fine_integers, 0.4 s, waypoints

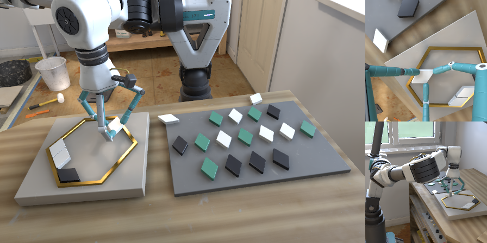R 511 -246 36, 1 1 -100, 52 -85 0, 36, tips 0 -23 166, 22 12 167, -21 12 167. Base. Camera 994 -83 458, -77 1 -63, 5 100 -5
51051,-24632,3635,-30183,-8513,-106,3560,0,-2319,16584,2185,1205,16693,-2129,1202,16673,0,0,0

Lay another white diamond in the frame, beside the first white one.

52235,-34404,3804,-30310,-8407,-4,2064,0,-1419,16179,1092,503,16186,-1121,510,16166,-5,-10,0
